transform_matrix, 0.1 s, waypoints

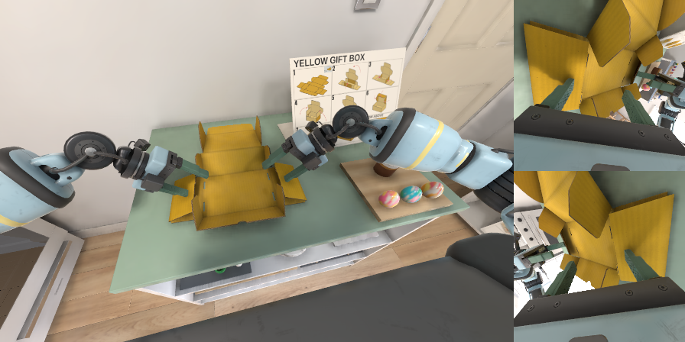R 505 -140 74, 4 71 -70, -4 -70 -71, 88. L 512 93 72, -1 -70 -72, -3 -72 70, 88. Base. Head -12 50. Camera 207 -16 452, 63 -13 -77, -21 -98 0
right matrix: 0.999 -0.037 0.040 0.505 -0.054 -0.699 0.713 -0.140 0.001 -0.715 -0.700 0.074; gripper: 0.088
left matrix: 0.999 -0.032 -0.006 0.512 -0.027 -0.716 -0.697 0.093 0.018 0.697 -0.717 0.072; gripper: 0.088
base: 0.000 0.000 0.000
head: -0.209 0.872

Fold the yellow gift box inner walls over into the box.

right matrix: 0.998 -0.041 0.037 0.504 -0.056 -0.707 0.705 -0.140 -0.002 -0.706 -0.708 0.074
left matrix: 1.000 -0.030 -0.008 0.511 -0.027 -0.719 -0.695 0.093 0.015 0.694 -0.719 0.072
base: 0.001 -0.001 -0.001
head: -0.212 0.871
